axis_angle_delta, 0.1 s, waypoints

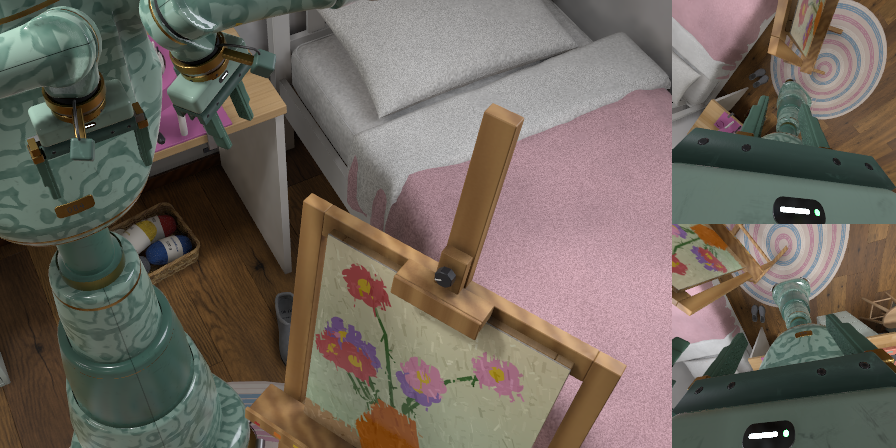R 283 38 1546, 0 0 -100, 0 -100 0, 110. L 278 223 1535, 5 21 -98, 52 -84 -16, 42. Camera 1055 -40 2407, -52 28 -80, 46 89 1

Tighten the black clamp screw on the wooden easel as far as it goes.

right position: 0.0 0.0 0.0
left position: 4.7 1.0 -1.7; rotation: 0.27 -0.38 0.89 20.9
